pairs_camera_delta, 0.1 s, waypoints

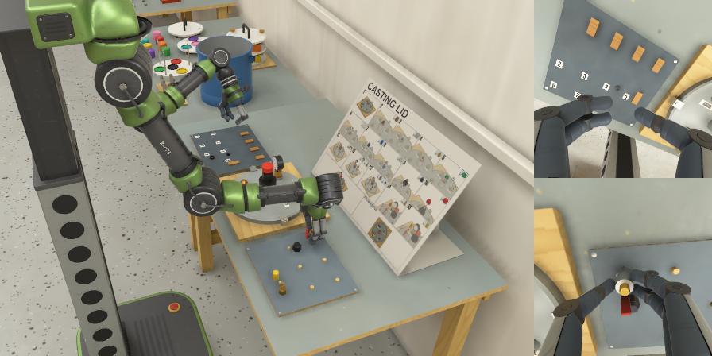R 141 168 1634, 0 80 60, 37 56 -74, 19, tips 0 -18 146, 12 18 147, -12 17 147. L -123 -206 1960, 0 80 60, 69 44 -58, 26, tips 0 22 129, 12 -21 131, -12 -21 131. Base. Camera 1987, 1 -80 -60

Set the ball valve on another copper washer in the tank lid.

R: position x=+0 y=-1 z=+0 rotation rx=+0.1 ry=+0.1 rz=-0.1 grip=-18 thumb thumb_x=+0 thumb_y=+16 thumb_z=-6 index index_x=+0 index_y=-11 index_z=-4 middle middle_x=+0 middle_y=-9 middle_z=-4 | L: position x=+0 y=+0 z=+1 rotation rx=-0.1 ry=+0.1 rz=-0.1 thumb thumb_x=+0 thumb_y=-1 thumb_z=+0 index index_x=+0 index_y=+0 index_z=+0 middle middle_x=+0 middle_y=+0 middle_z=+0 | base forward=+0 left=+0 turn_left=+0.0
